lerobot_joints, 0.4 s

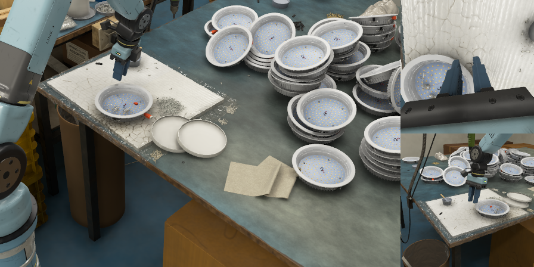R joints -55 34 8 107 13 41 78, 425 568 61, -20 9 -98, 45 89 -1, 22. Camera 507 -915 1060, 10 76 -64, 100 -7 7
{"j1.pos": -54.9, "j2.pos": 34.4, "j3.pos": 7.5, "j4.pos": 106.6, "j5.pos": 12.8, "j6.pos": 40.8, "j7.pos": 78.1, "grip.pos": 24}

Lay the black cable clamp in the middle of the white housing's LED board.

{"j1.pos": -68.3, "j2.pos": 40.1, "j3.pos": 3.8, "j4.pos": 94.2, "j5.pos": 2.8, "j6.pos": 46.0, "j7.pos": 84.2, "grip.pos": 24}
